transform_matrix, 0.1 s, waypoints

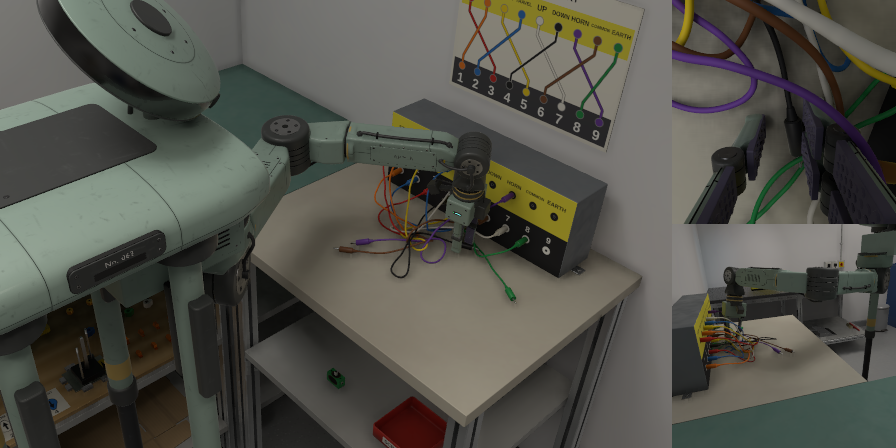R 816 -68 27, 19 12 -97, 95 24 21, 26. Base. Camera -312 -833 997, 57 58 -58, 73 -68 3
matrix: -0.263 0.946 0.187 0.816 0.962 0.244 0.121 -0.068 0.069 0.211 -0.975 0.027; gripper: 0.026
base: 0.000 0.000 0.000

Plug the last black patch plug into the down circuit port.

matrix: -0.249 0.951 0.183 0.813 0.966 0.230 0.117 -0.068 0.069 0.206 -0.976 0.023
